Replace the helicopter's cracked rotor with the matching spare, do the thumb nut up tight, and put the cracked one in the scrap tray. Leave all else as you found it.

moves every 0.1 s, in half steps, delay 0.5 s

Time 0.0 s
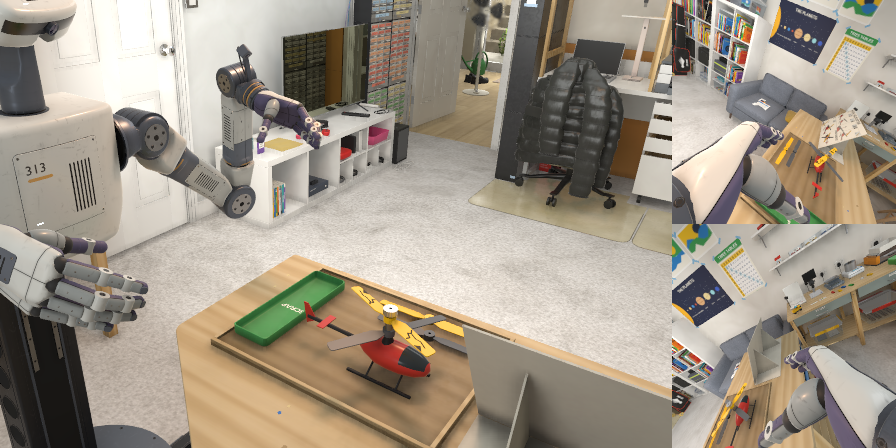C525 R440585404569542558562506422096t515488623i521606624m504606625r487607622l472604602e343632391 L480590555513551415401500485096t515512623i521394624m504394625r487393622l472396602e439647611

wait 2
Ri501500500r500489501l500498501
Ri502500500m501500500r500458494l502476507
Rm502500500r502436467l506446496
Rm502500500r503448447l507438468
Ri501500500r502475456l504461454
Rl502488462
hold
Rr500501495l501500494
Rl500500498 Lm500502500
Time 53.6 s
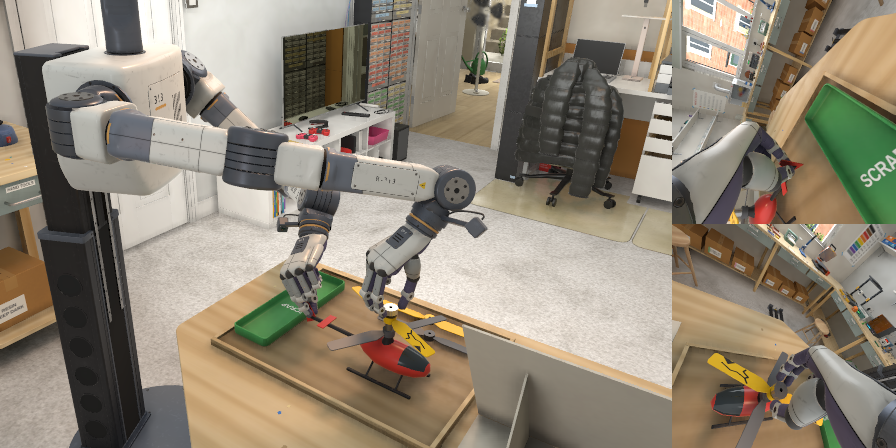C525 R529636466499600500411499455023t515527624i524565626m506565626r490540566l478539559e472575477 L494655492533587462561511579000t516459624i516447625m506455563r490457556l478458551e474628604

R500500500500490500500t501508498r500500497l501500497
R500500500500458500500t501509498i499496499
R501500498500424500500i500496499r500500497e472464441
R499500498501404498500m500495499r500500497l501501497
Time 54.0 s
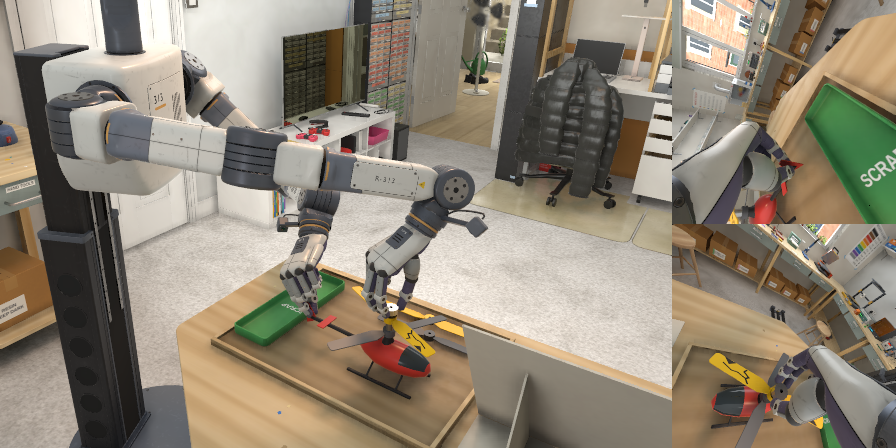C525 R529636466499600500412499453021t515527625i524562626m506563625r490540566l478539559e472575476 L494655492533587462561511579000t516459624i516447625m506455563r490457556l478458551e474628604

R498500499500396500500t500510497i500495498m500494498
R500500500500392500500t500512497i499495498r500500497e454462432
R500500500502390501500t500513496r500501497l500500498
R498500499502392501500i499497499l500500498e440470430
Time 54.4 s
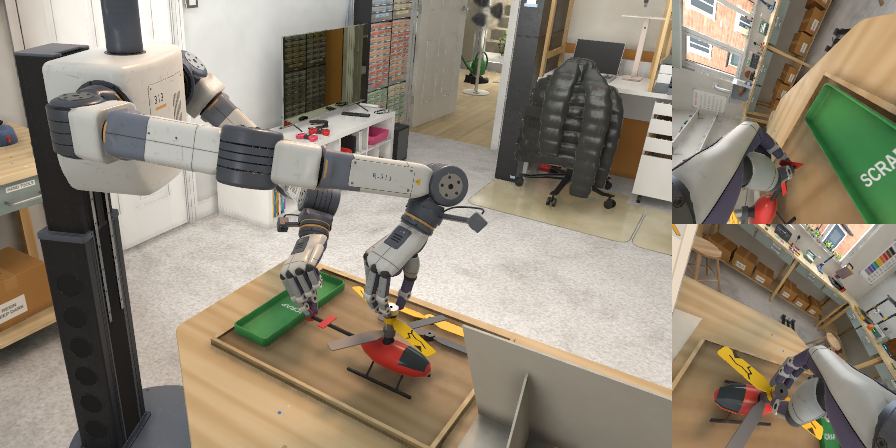C525 R530635466500600500437500422019t516529624i524562626m506563625r490540563l479539556e469571469 L494655492533587462561511579000t516459624i516447625m506455563r490457556l478458551e474628604

R498500499500390500500r500501497l500500498
R498500499500390500500l500501498
R500500500502390501500e427496438
R500500500502394501500t499512497i499495499m500494498r500501499
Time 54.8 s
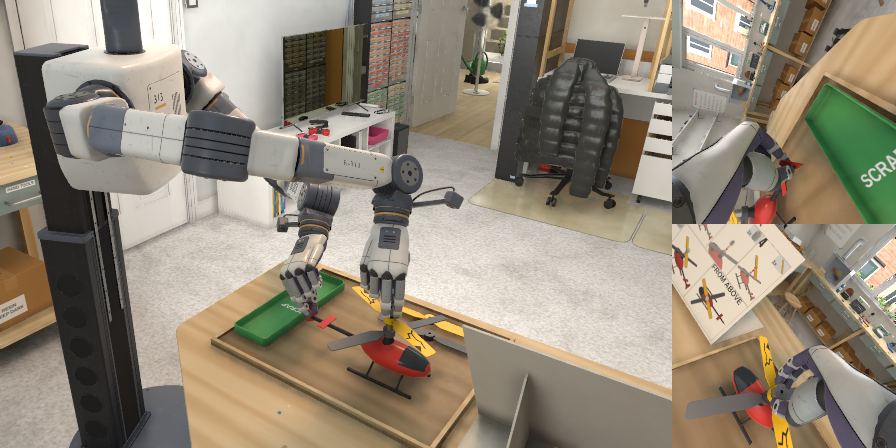C525 R530636466500600500514500401018t516529624i524561625m506562625r490541559l479540553e458563454 L494655492533587462561511579000t515459624i516447625m506455563r490457556l478458551e474628604

R500500500502394501500e439502457
R501500498502406499500e456498472
R501500498502424499500t498511497r500501499l500501500
R501500498502436501500
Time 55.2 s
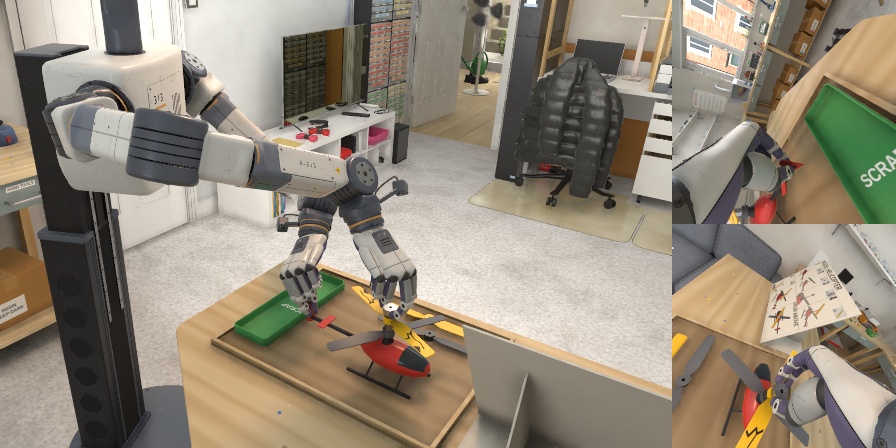C525 R529636466499600500582501443018t516529624i524562625m506562625r490541557l478541551e444560440 L494655492533587462561511579000t515459624i516447625m506455563r490457556l478458551e474628604

R503502497502438501500
R503500497500438500500e494538492
R502500499500438500500e496560493
R502500499502438501500e506564500
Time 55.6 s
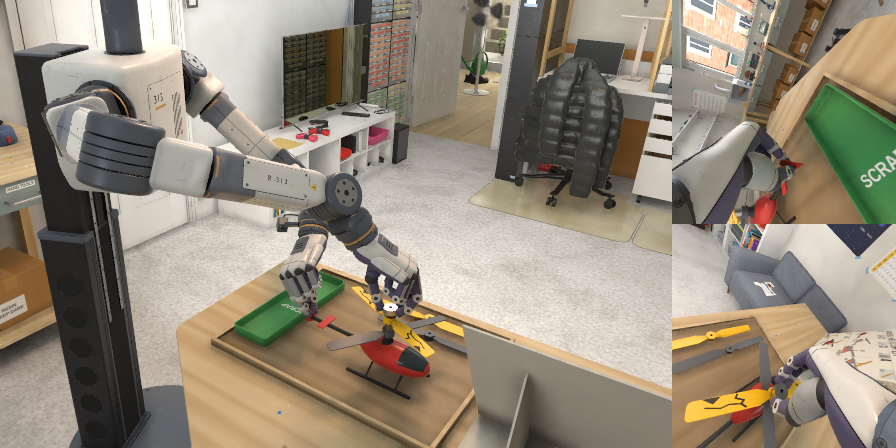C525 R529636466499600499600501505018t516530624i524562625m506563626r490542556l478541551e434560434 L494655492533587462561511579000t516459624i516447625m506455563r490457556l478458551e474628604

R501500496502432501500
R501500498502420501500
R502500499502410501500
R502502501501400502500
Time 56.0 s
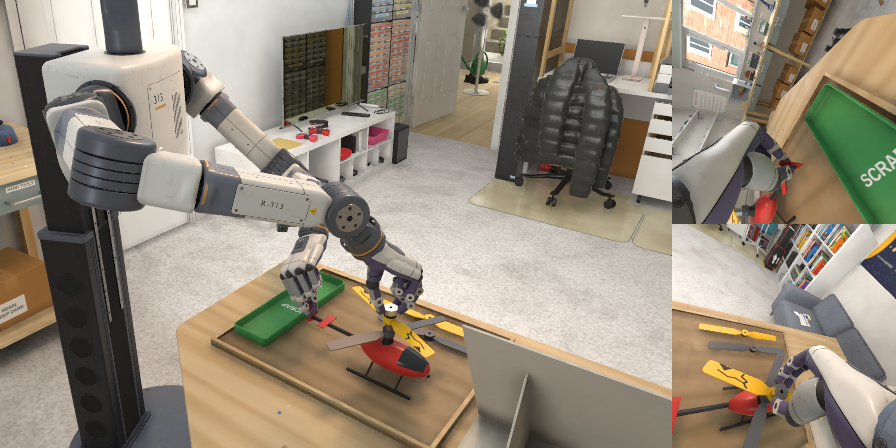C525 R529635466500600499590501544018t516529624i524561625m506562626r490543556l478542551e432568432 L494655492533587462561511579000t515459624i516447625m506455563r490457556l478458551e474628604

R502502501501396502500
R502502501501404502500e597504594
R501502502499414502500
R501498502499434502500
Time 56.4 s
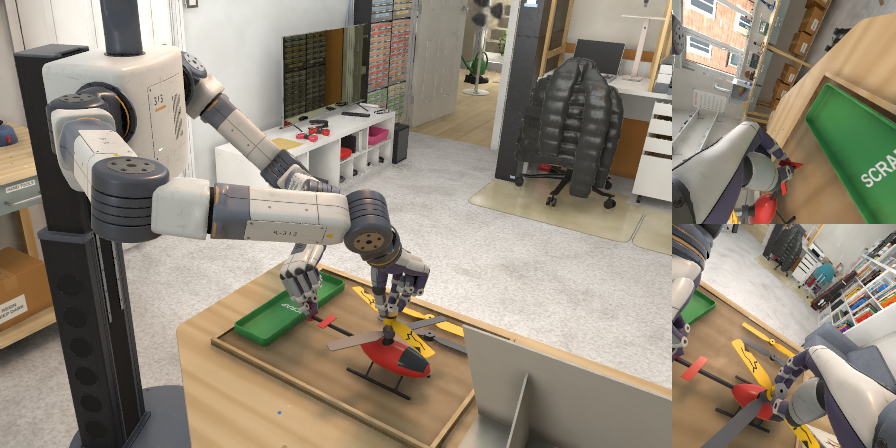C525 R529635466500600499551500586018t516529624i524562625m506563626r490543556l478542551e440577436 L494655492533587462560511579000t515459624i516447626m506455563r490457556l478458551e474628604

R499498502499466502500
R499496502499490502500
R498492499
R499488502
